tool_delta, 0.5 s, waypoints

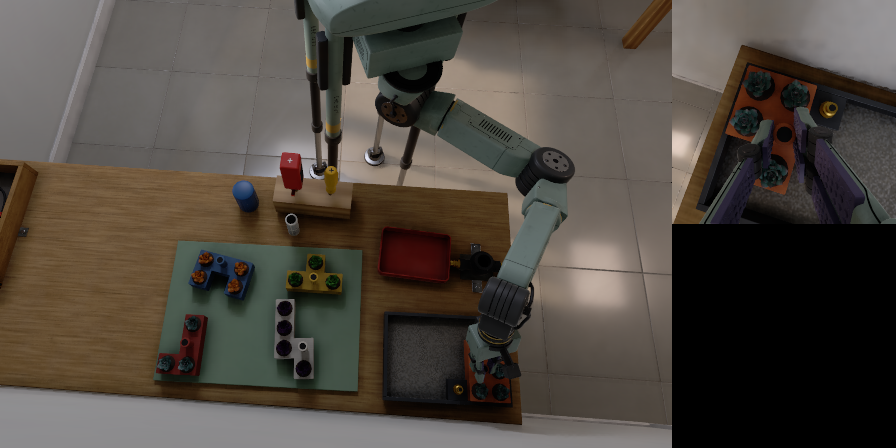R 319 1001 42, 10 91 -41, -97 0 -24, 18. Base. Camera 1085, 1 94 34, 100 -1 0

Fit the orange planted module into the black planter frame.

R499500501500500500515
